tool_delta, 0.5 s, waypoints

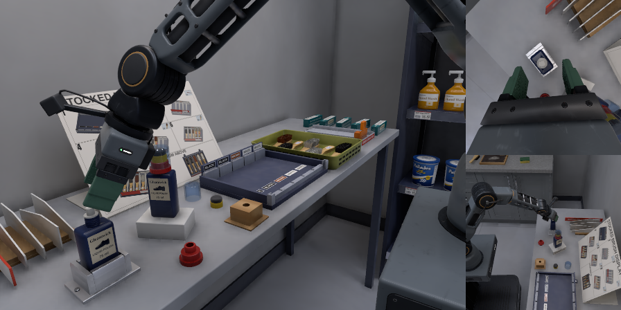R -211 189 449, -51 85 -10, -37 -12 92, 62. Base. Camera 346, -1 30 95, 100 4 0

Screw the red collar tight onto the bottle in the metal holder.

R449492500514485416500 B500500500
